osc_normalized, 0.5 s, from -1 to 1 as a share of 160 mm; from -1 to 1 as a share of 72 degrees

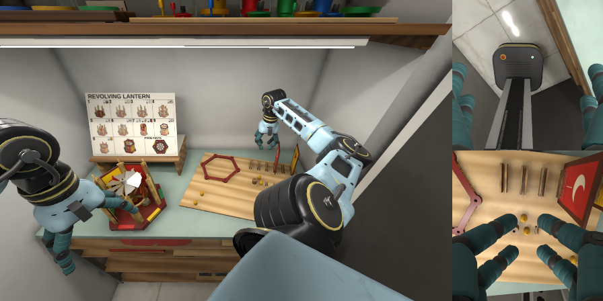R 241 -689 1004, 1 -8 -100, -91 -41 2, 18, tips 19 -17 131, 19 17 131, -19 17 131, -19 -18 131. L 403 -80 1115, 0 0 -100, 0 -100 0, 112, tips 19 66 131, 19 -66 131, -19 -66 131, -19 66 131. Base. Head -60 39. Camera 95 -77 1459, 39 -67 -63, -86 -50 0

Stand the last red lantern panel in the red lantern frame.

[-0.258, -0.276, -0.052, -0.002, 0.004, -0.063, 0.68, 0.000, 0.000, 0.000, 0.000, 0.000, 0.000, 0.000, 0.000, 0.000, 0.000, 0.000, 0.000, 0.000, 0.000, 0.000, 0.000, 0.000, 0.000, -1.00, 0.000, 0.000, 0.000, 0.000, 0.000, 0.000, 0.000, 0.000, 0.000, 0.000, 0.000, 0.000, 0.000, 0.000, 0.000, 0.000, 0.000]
